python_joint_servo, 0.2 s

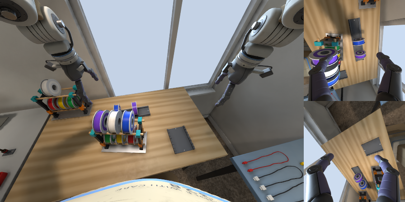R joints 136 32 -120 105 -73 26 -4, 422 -268 1106, 17 0 -98, -94 29 -17, 107, tips 0 -62 146, 0 62 147. L joints 136 32 -121 105 -72 26 -15, 422 267 1107, 17 0 -99, 98 12 17, 115, tips 0 66 146, 0 -65 146. Torso joints 530. Base. Camera 99 2 1398, 67 2 -74, 3 -100 0
right.servo_j([2.376, 0.562, -2.101, 1.835, -1.267, 0.445, -0.075])
right.gripper.move(0.107)
right.move_thumb(0.000, -0.062, 0.146)
right.move_index(0.000, 0.062, 0.147)
left.servo_j([2.380, 0.561, -2.104, 1.830, -1.263, 0.454, -0.254])
left.gripper.move(0.115)
left.move_thumb(0.000, 0.066, 0.146)
left.move_index(0.000, -0.065, 0.146)
torso.move(0.530)
base.move(0.000, 0.000, 0.000)

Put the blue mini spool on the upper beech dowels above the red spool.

right.servo_j([2.376, 0.562, -2.101, 1.834, -1.267, 0.445, -0.075])
right.gripper.move(0.108)
right.move_thumb(0.000, -0.063, 0.146)
left.servo_j([2.347, 0.558, -2.117, 1.807, -1.246, 0.428, -0.270])
left.move_thumb(0.000, 0.067, 0.147)
left.move_index(0.000, -0.066, 0.146)
